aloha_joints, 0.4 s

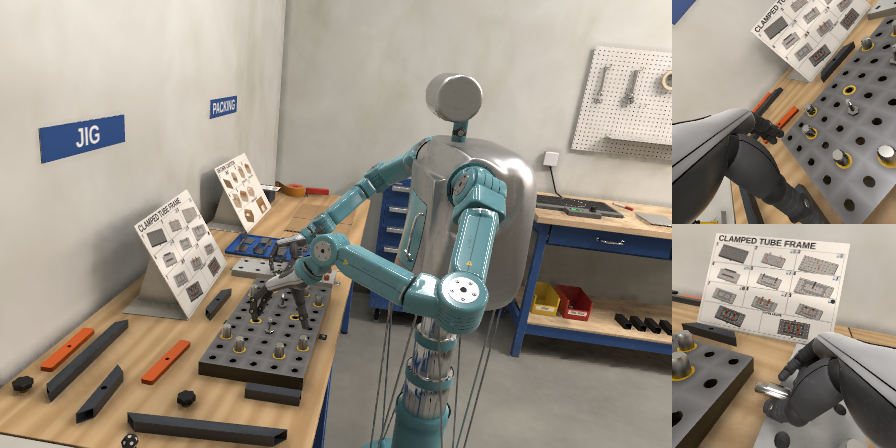R joints 41 59 -78 92 -6 -13 121, 491 -260 49, 20 56 -80, 97 -20 10, 18, tips 15 24 124, 15 70 125, 7 44 74. L joints 24 56 -26 113 51 -65 16, 462 300 168, 0 0 -100, -94 34 0, 96, tips 15 12 123, 21 -106 124, 4 -106 125. Torso joints 430. Base. Camera 442 1331 733, -8 -95 -30, -99 5 10
[0.419, 0.984, -0.457, 1.976, 0.891, -1.132, 0.273, 1.00, 0.015, 0.012, 0.123, 0.021, -0.106, 0.124, 0.004, -0.106, 0.125, 0.712, 1.031, -1.361, 1.609, -0.112, -0.233, 2.115, 0.19, 0.015, 0.024, 0.124, 0.015, 0.070, 0.125, 0.007, 0.044, 0.074, 0.430, 0.000, 0.000, 0.000]

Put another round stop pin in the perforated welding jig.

[0.419, 0.984, -0.457, 1.976, 0.891, -1.132, 0.272, 1.00, 0.015, 0.012, 0.123, 0.021, -0.106, 0.124, 0.004, -0.106, 0.125, 0.684, 1.010, -1.338, 1.580, -0.132, -0.226, 2.117, 0.20, 0.015, 0.023, 0.124, 0.015, 0.070, 0.126, 0.007, 0.044, 0.075, 0.430, 0.000, 0.000, 0.000]
